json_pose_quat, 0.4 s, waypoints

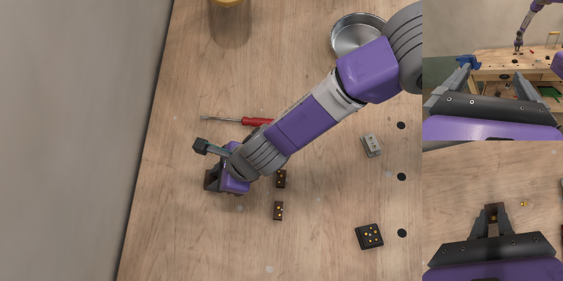R 200 -766 23, 2 -44 -90, -100 -3 0, 24. L 410 48 217, 11 -99 -7, -96 -9 -28, 94. Camera 482 -663 970, -36 -12 -92, -14 99 -8
{"right": {"position": [0.200, -0.766, 0.023], "rotation": [0.157, 0.700, -0.677, 0.163], "gripper": 0.024}, "left": {"position": [0.410, 0.048, 0.217], "rotation": [0.380, 0.471, -0.559, 0.567], "gripper": 0.094}}

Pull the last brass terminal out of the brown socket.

{"right": {"position": [0.200, -0.766, 0.024], "gripper": 0.000}}
